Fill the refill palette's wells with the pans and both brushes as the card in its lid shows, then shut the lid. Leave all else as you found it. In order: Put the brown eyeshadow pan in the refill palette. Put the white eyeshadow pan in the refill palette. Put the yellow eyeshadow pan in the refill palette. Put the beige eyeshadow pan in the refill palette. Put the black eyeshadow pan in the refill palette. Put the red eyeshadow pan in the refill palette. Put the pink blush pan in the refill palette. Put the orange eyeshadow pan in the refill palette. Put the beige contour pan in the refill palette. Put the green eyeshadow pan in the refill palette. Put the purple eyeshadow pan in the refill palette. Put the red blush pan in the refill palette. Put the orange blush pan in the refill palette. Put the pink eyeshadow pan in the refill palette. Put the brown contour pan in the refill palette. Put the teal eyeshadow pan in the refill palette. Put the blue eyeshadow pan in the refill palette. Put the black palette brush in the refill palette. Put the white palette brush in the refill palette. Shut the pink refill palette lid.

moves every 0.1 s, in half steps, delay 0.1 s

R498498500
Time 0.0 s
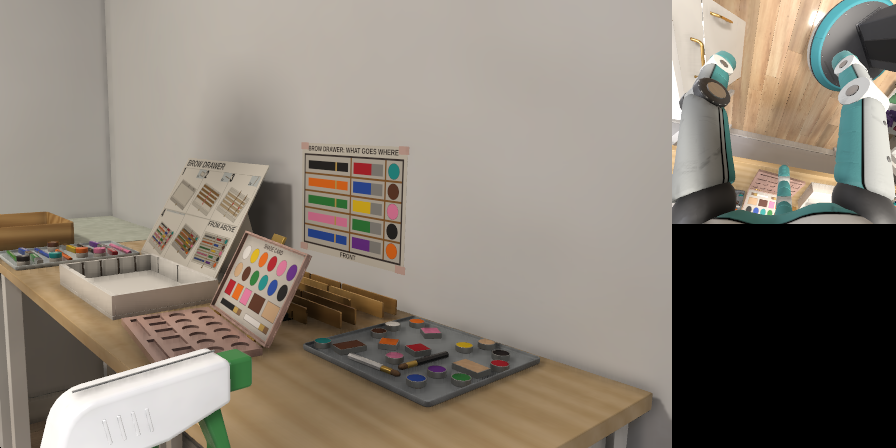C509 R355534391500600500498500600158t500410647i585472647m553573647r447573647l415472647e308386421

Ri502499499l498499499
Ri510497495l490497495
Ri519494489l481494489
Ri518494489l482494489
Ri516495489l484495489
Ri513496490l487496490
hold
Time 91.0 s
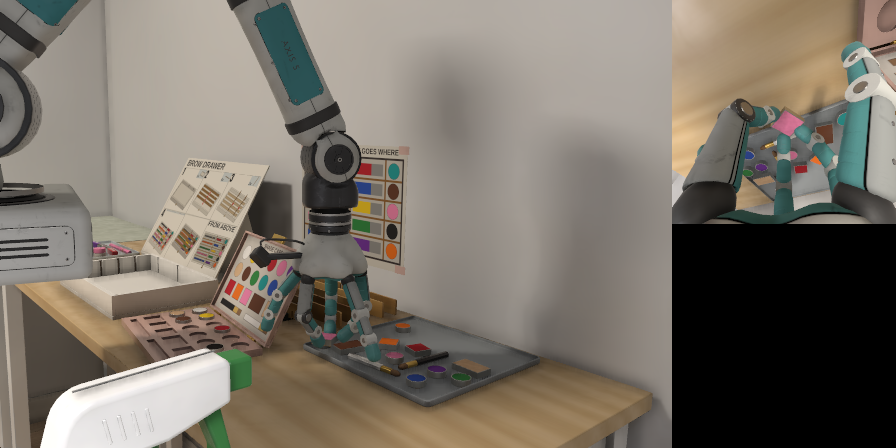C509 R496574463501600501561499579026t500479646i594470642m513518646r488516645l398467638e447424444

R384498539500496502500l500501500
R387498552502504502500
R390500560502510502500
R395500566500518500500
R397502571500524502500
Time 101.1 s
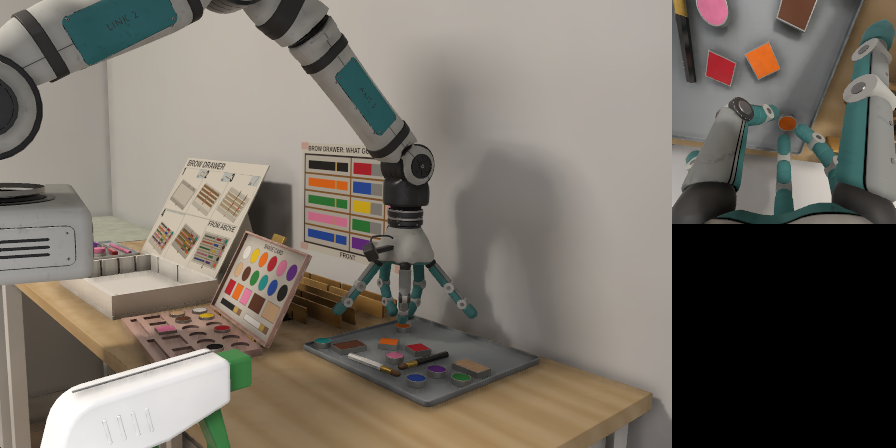C509 R531579507500600500506500600031t500476646i608465634m514519647r486519646l388463630e464449466

hold
R500500502500500498500i506498495
Ri502499498
Ri501500499
hold
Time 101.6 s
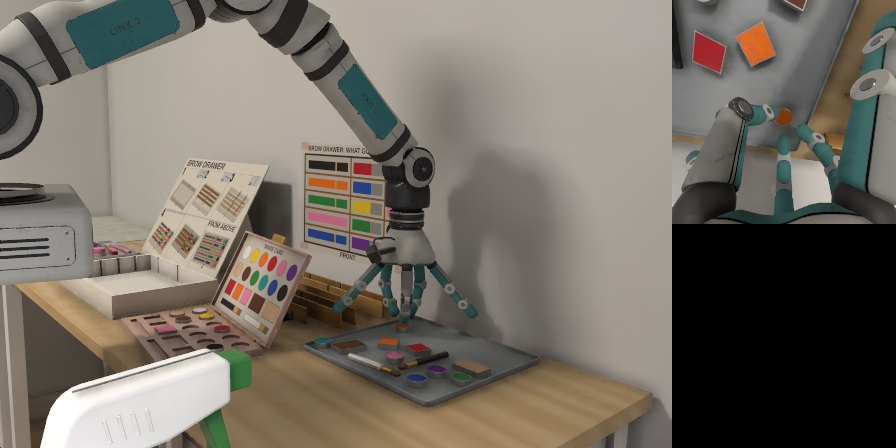C509 R532580510500600500505500600031t500476646i613463629m514519647r486519646l388463630e465452468

hold
Ri502499498
Ri503499497
hold
Ri501500499
Ri501500499
hold
Ri502499498
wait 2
R500510496i501500499
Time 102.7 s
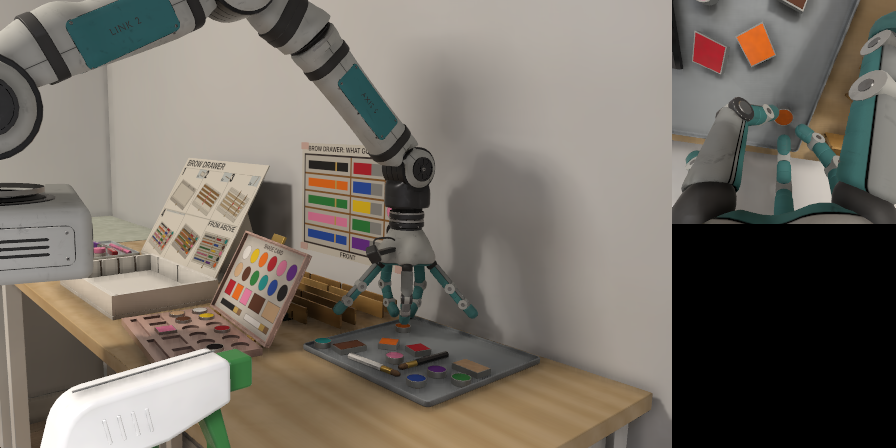C509 R532580509500600500505500600031t500476646i612463630m514519647r486519646l388463630e465452468

R498522496
R498520496
R500510498t500501500m499498500r501499500
R500506498t500504500m497496500r503496500
hold
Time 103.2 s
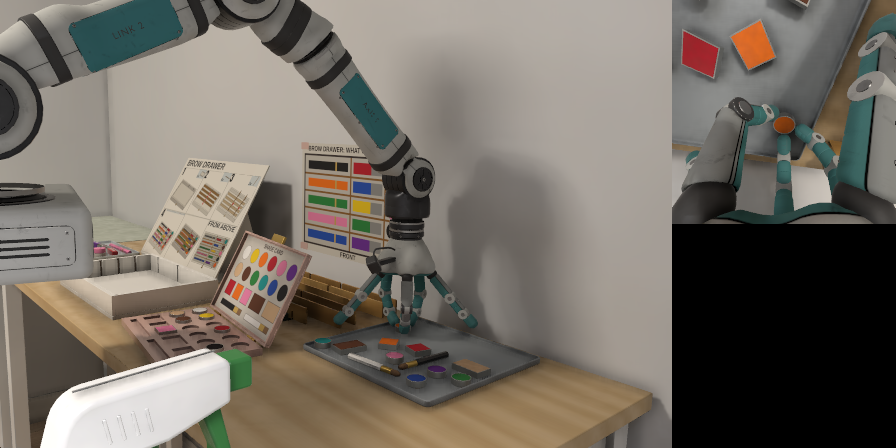C509 R532584509500600500505500600030t500477646i611464631m513518647r486519646l388463630e466454468

Rt500504500
Rt500502499i501500499m498498499r501499499
Rt500504497i498501502m497496497r502497497l503501503
R498498498i495501504l506502505
R498486498t500506497i494502505m496495497r503496498l507503506
R497472494t500506498i494502504l506502505
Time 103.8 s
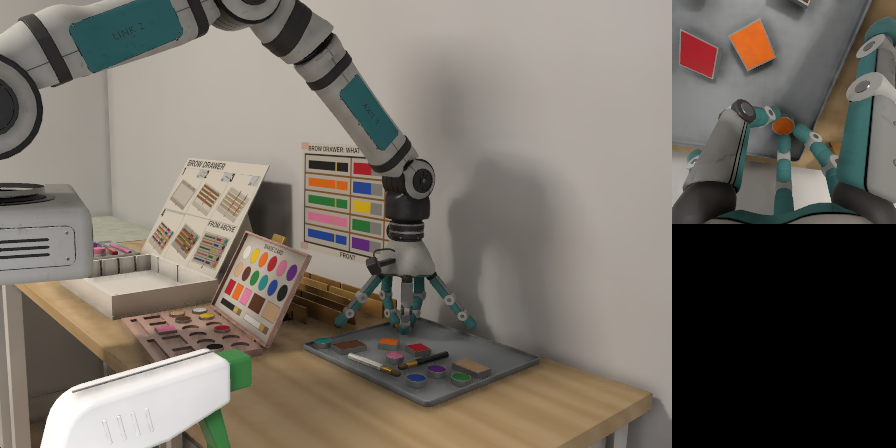C509 R532584509500600500505500600024t500479646i609465633m511515646r488516646l390464632e466455468

R489468473500498500500i495502504m497495498l506502505
R479470450500496500500i494502504l506502504
R463470422i494502504l504501503
R449470403500504500500
R434476395500512500500i496501502l502501501
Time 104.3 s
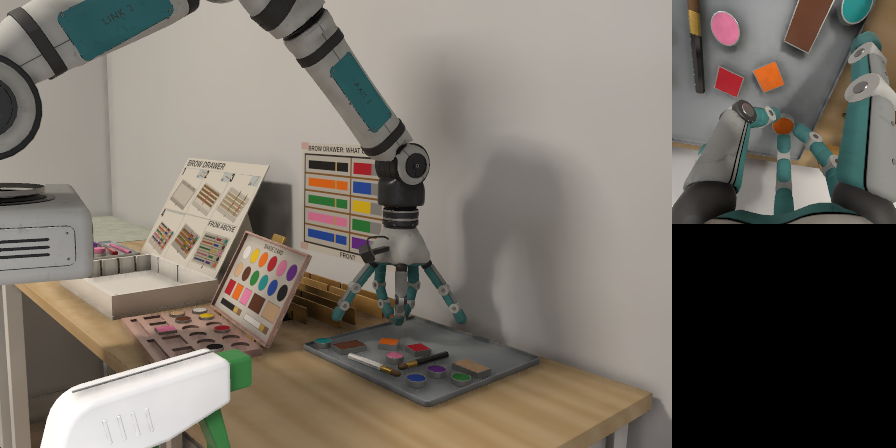C509 R529578502500600500503500600024t500480646i601467639m511516647r488516646l399467639e462444462

R423486396500518502500i496501502l501500501
R415494405500522502500
R408498415500524500500i497501502l501500501
R396500432498526500500l499500499
R386500451498528502500
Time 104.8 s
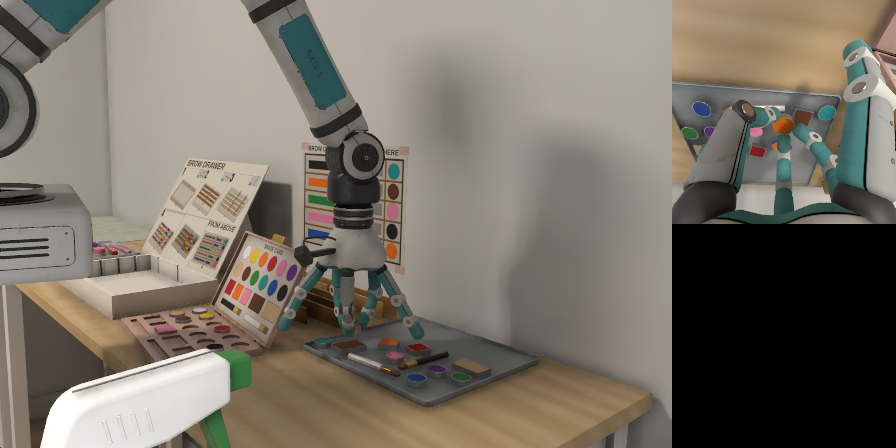C509 R505574472501600501520499598024t500480646i595469642m511515647r488516646l400467640e451428449

R383498479500528502500
R385498505500530502500
R390498536500532502500
R398500561500536502500
R408500582500540502500
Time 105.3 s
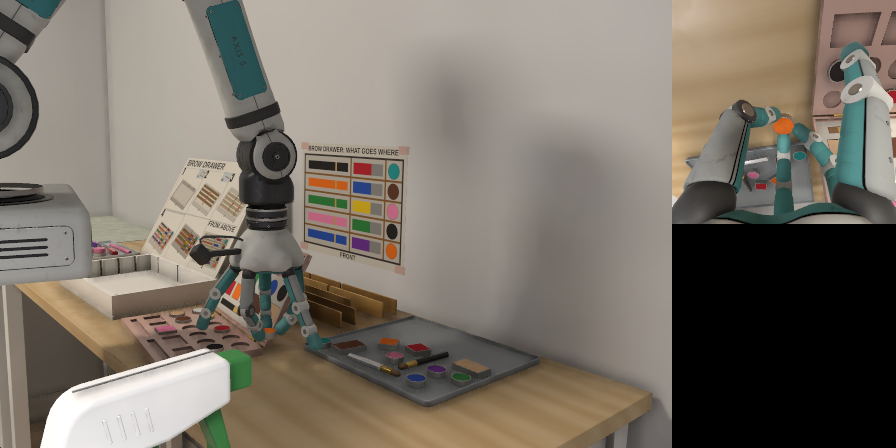C509 R474574470501600501547499588024t500479646i593470643m511515647r488516646l403469642e436419448

R422502597502540502500
R436508604502540502500
R448516604502542502500
R463520591502536502500
R477518574502526500500
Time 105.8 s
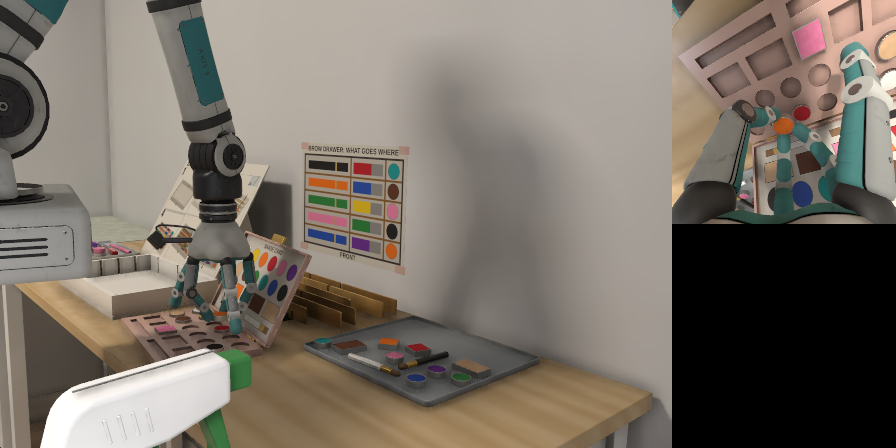C509 R454576496500600500578500563024t500479646i593470643m511515647r488516646l403469642e428421463

R485514551502518500500
R491510529502510502500
R497504512502504502500
R500500502502502500500
hold
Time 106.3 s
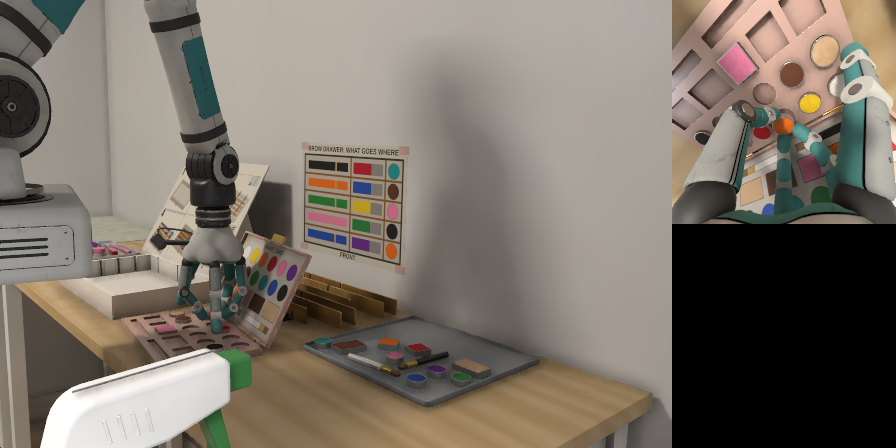C509 R450580509500600500586500550024t500479646i593470643m511515647r488516646l403469642e427425472

R498498498
hold
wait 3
R498504498
R498510498t500504498m498496498r502498499
R498510498t500501499m499499499r501499499l499499499
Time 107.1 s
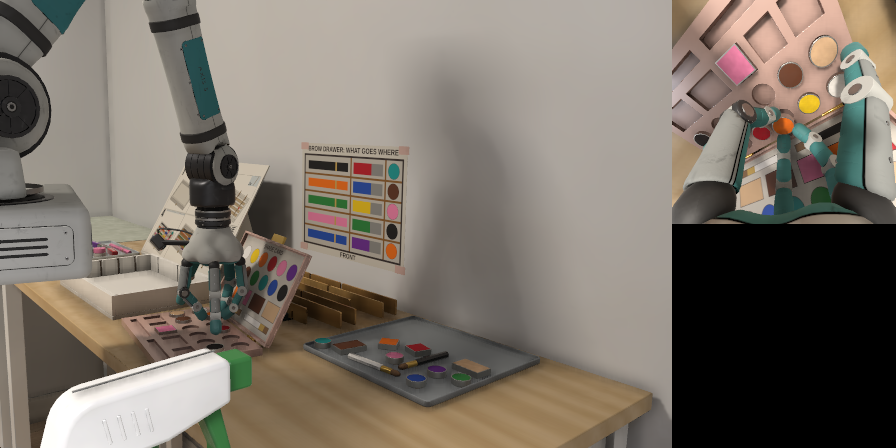C509 R450580509500600500587500550024t500479646i593470643m511515647r488516646l403469642e427425472

R498508498t500499500m500501500r500501500l499500500
hold
Rt500499500m501501500r499501500
Rt500499500r499501500
R500498498t500497500i502499499m503504500r498503500l498499499
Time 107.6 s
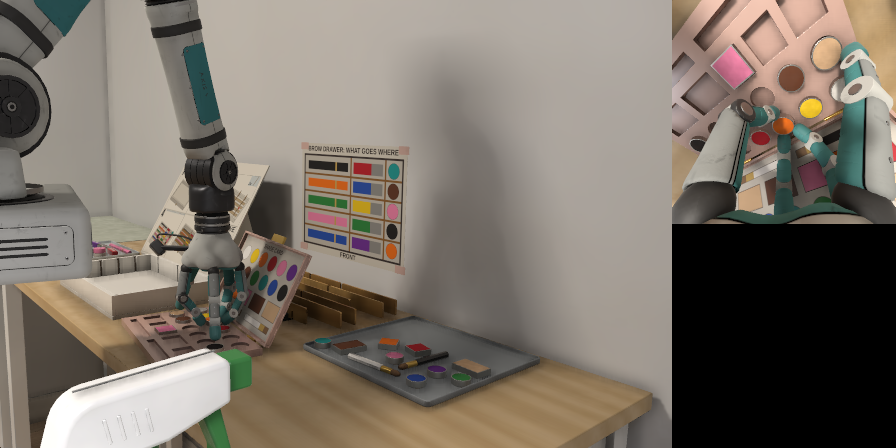C509 R450582509500600500587500550026t500478646i593470643m512516647r488517646l403469642e428426473

R500496498t500497500m503504500
R500494498t500498500
R498494498i509497494l493498495
Ri511496492l491497493
Ri514496489l493497494
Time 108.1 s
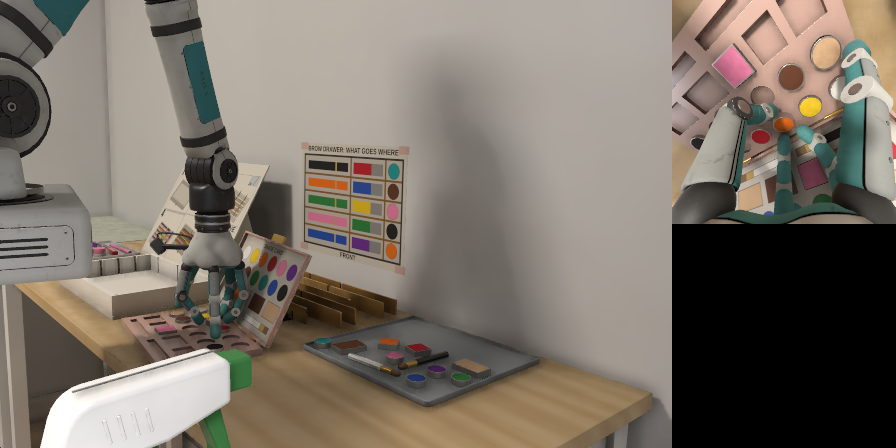C509 R450582509500600500587500550034t500475646i596469642m515520647r486520646l401468641e428426473

R500498498i511497491l491497492
Rt500501500i509497493m499499500r501499500l491497492
R502500498t500505500m497496500r503496500
hold
R500502498t500505500m497496500r503496500
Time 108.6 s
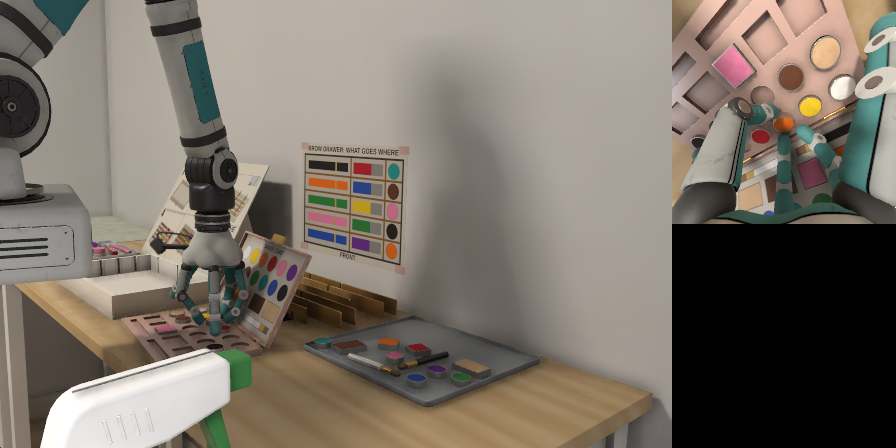C509 R450582509500600500587500550032t500476646i613463629m514520647r486519647l392465633e428426473

Rt500502499i499501501m498498499r501498499
Rt500502499i497501503m499498499r501498499l499500499
Ri497501503
Rt500499500m501500500r500501500l498500498
Rt500496500i500500499m502503500r498503500l496499496
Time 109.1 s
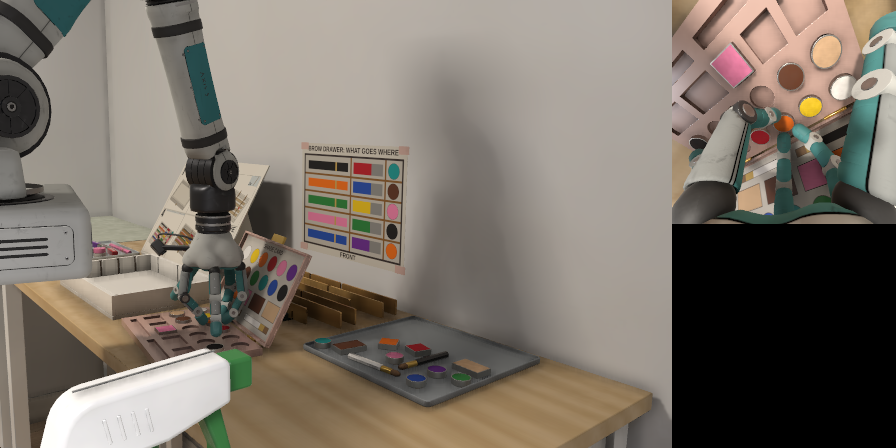C509 R450582509500600500587500550022t500481646i611464631m511516646r489515646l391465633e428426473

Rt500495501i502499498m503505501r497505501l496499496
R500496498t500495501l498499498
Ri504499496l498499498
R500496498i502499498m501501500r499501500
R498496498l496499496
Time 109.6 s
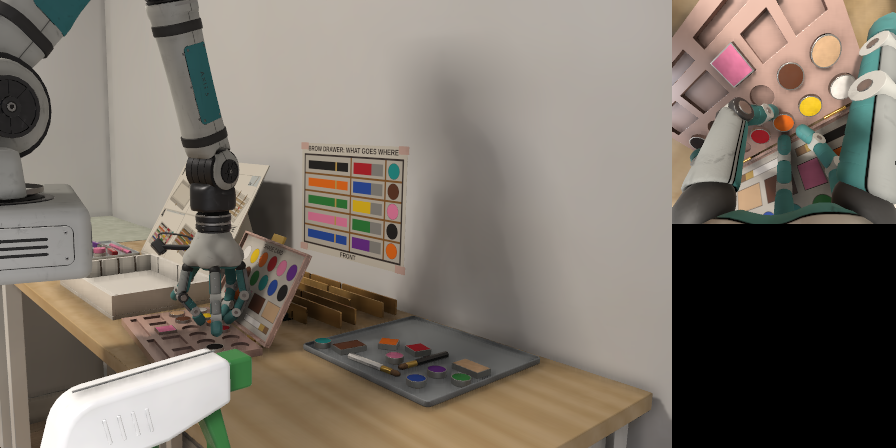C509 R450582509500600500587500550033t500475647i612464630m514520647r486520647l391465633e428426473

Ri502499498
Ri501500499
Rl498499498
R500498498
hold
Rl496499496
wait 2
R498486498
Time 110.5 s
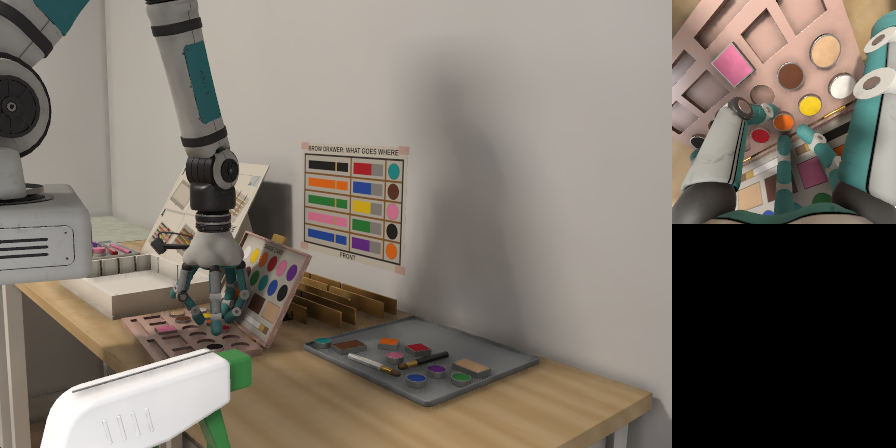C509 R450582509500600500587500550034t500475647i613463629m515520647r486520647l391465633e428426473

R501476492t500499500m501501500r499502500
R507476471500498500500t500498500m501502500r498502500
R515478445500496500500
R530478416500496500500m501501500r499501500
R542480394500496500500
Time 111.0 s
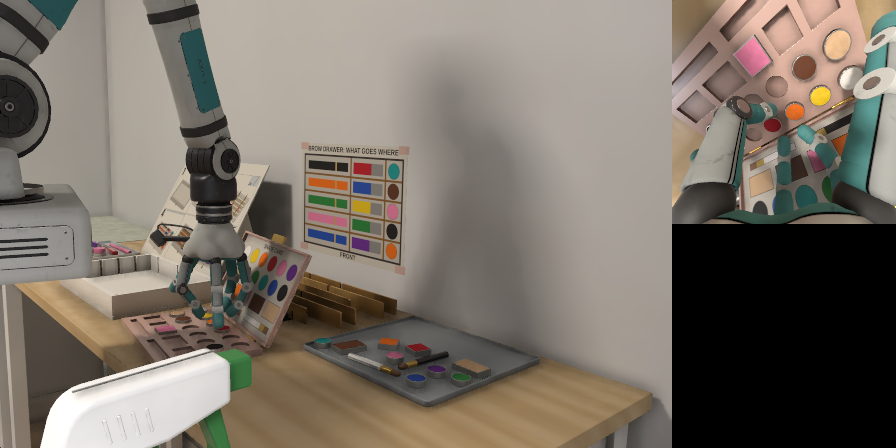C509 R452577503500600501586500551037t500473647i613463629m515521647r484521647l391465633e427422467

R553486387500494500500
R561492389498494500500
R574496397498494498500
R587500408498494498500
R602500423498496500500
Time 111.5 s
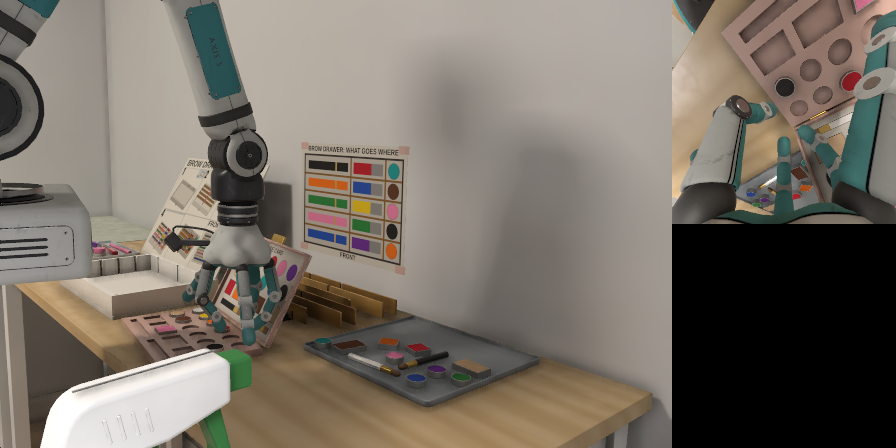C509 R467574474500600501583499556038t500473647i613463629m516522647r484522647l391465633e433418450

R612500440498496500500
R620500459
R627500476498498498500
R630500490498498498500
R626500502498498498500
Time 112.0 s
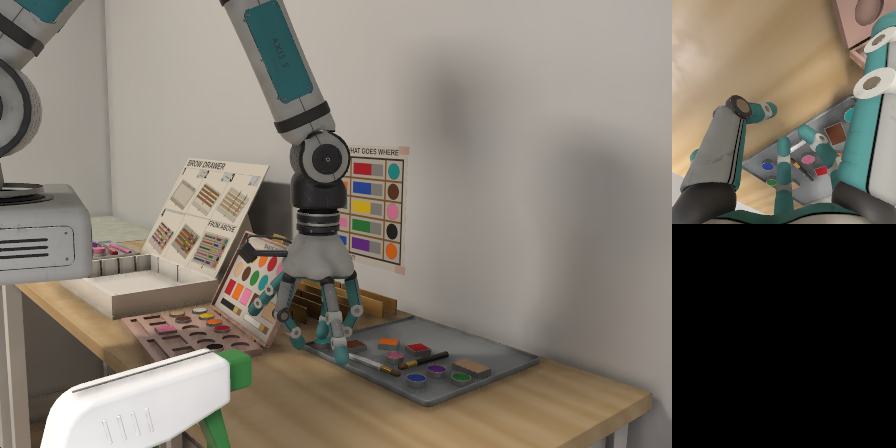C509 R499574460499600501581500559038t500473647i613463629m516522647r484522647l391465633e448424443

R626500508
R626500510500498498500
R621506512
R615514511
R596518507
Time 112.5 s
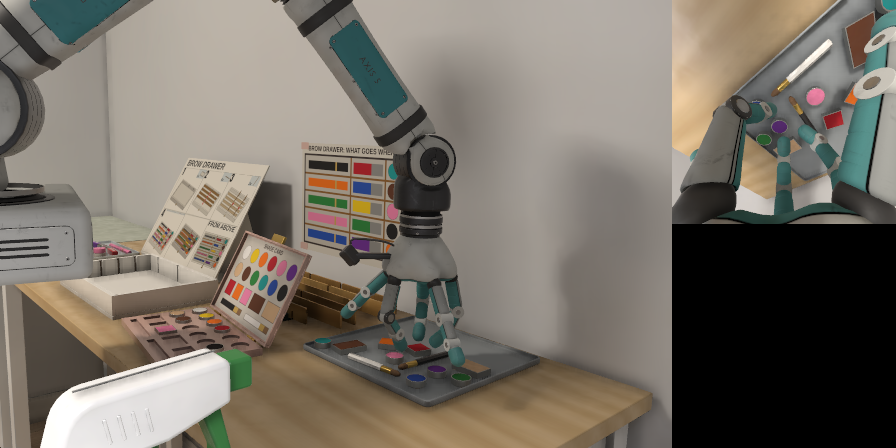C509 R534575462499600501580500560038t500473647i613463629m516522647r484522647l391465633e465439444

R574518505
R548514503
R528510501
hold
R502500500
